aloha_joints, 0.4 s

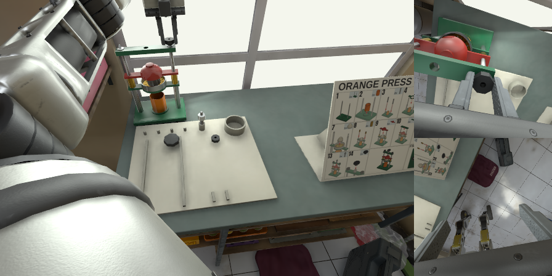R joints 124 33 -109 73 -63 99 -143, 505 -211 407, 0 0 -100, 0 -100 0, 110. L joints 95 51 -75 30 75 -102 -151, 503 568 293, 0 0 -100, 78 -62 0, 29. Torso joints 468. Base. Head 41 48. Camera 99 52 540, 50 44 -74, 66 -75 0
[1.661, 0.897, -1.307, 0.526, 1.307, -1.785, -2.631, 0.26, 2.164, 0.579, -1.901, 1.278, -1.106, 1.723, -2.489, 1.00, 0.468, 0.000, 0.000, 0.000, 0.722, 0.837]

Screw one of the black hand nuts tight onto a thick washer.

[1.670, 0.901, -1.341, 0.531, 1.335, -1.778, -2.500, 0.40, 2.164, 0.580, -1.901, 1.279, -1.106, 1.722, -2.488, 1.00, 0.469, 0.000, 0.000, -0.001, 0.721, 0.837]
